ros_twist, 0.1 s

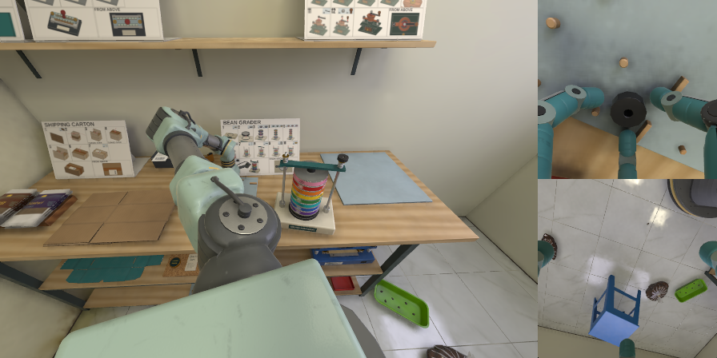R 281 -517 321, 0 0 -100, 42 91 0, 140, tips 0 -79 146, 67 39 146, -68 39 147. L 54 743 29, 0 0 -100, 68 -74 0, 48, tips 0 32 147, 28 -17 146, -28 -16 147. Base. Head 74 41. Camera 46 82 647, 21 72 -66, 96 -28 0

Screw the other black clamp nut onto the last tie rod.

right_twist: {linear: {x: 0.000, y: 0.000, z: 0.000}, angular: {x: 0.00, y: 0.00, z: 0.00}}
right_gripper: {position: 0.140}
right_thumb: {thumb_x: 0.000, thumb_y: 0.000, thumb_z: 0.000}
right_index: {index_x: 0.000, index_y: 0.000, index_z: 0.000}
right_middle: {middle_x: 0.000, middle_y: 0.000, middle_z: 0.000}
left_twist: {linear: {x: 0.000, y: 0.000, z: 0.000}, angular: {x: 0.00, y: 0.00, z: 0.00}}
left_gripper: {position: 0.048}
left_thumb: {thumb_x: 0.000, thumb_y: 0.000, thumb_z: 0.000}
left_index: {index_x: 0.000, index_y: 0.000, index_z: 0.000}
left_middle: {middle_x: 0.000, middle_y: 0.000, middle_z: 0.000}
cmd_vel: {linear: {x: 0.000, y: 0.000}, angular: {z: 0.00}}
head: {pan: 0.00, tilt: 0.00}
